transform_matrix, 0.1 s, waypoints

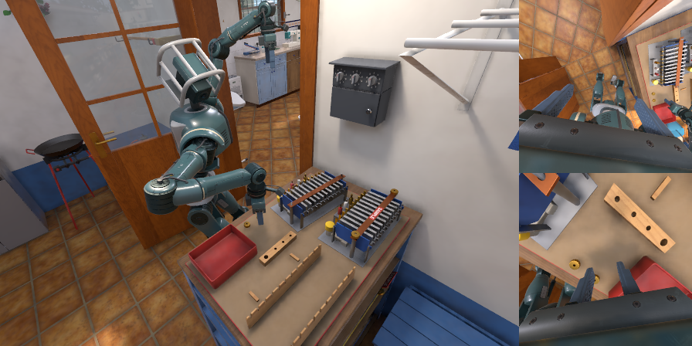R 232 -406 1003, 0 1 -100, -8 -100 -1, 41. L 396 129 1448, 0 0 -100, 0 -100 0, 110. Base. Camera 193 -1088 1683, 7 82 -57, 99 -14 -9
right matrix: 0.996 -0.084 0.004 0.232 -0.084 -0.996 0.006 -0.406 0.003 -0.007 -1.000 1.003; gripper: 0.041
left matrix: 1.000 0.001 0.001 0.396 0.001 -1.000 0.000 0.129 0.001 0.000 -1.000 1.448; gripper: 0.110
base: 0.000 0.000 0.000

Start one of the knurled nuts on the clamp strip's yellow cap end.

right matrix: 0.996 -0.088 0.003 0.232 -0.088 -0.996 0.004 -0.405 0.003 -0.004 -1.000 1.005
left matrix: 1.000 0.001 0.001 0.396 0.001 -1.000 -0.001 0.131 0.001 0.001 -1.000 1.448
base: 0.001 0.028 0.000
